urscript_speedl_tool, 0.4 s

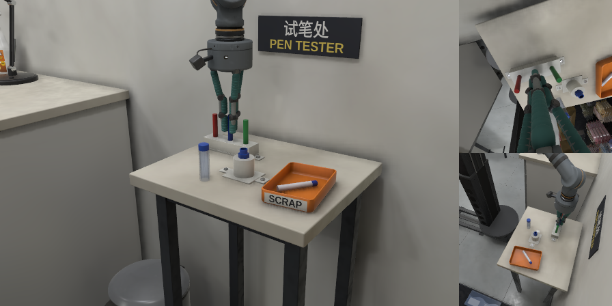R -2 299 971, -1 100 0, 99 1 -17, 11. Camera 362, -1 35 94, 100 2 0

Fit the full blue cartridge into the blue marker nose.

speedl(in_tool([-0.019, 0.008, -0.124, 0.00, 0.00, 0.00]), a=5)
rq_move(240)
